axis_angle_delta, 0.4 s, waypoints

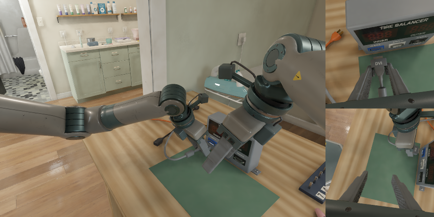R 664 5 172, -7 38 -92, 98 17 0, 64. L 771 178 36, 49 2 -87, 5 -100 0, 39. Base. Camera 386 -227 481, 44 77 -46, 86 -50 -2

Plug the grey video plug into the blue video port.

right position: 0.0 0.0 0.0
left position: 0.3 0.1 -0.1; rotation: 0.01 0.02 1.00 1.8; gripper: 2.9
base: 0.0 0.0 0.0
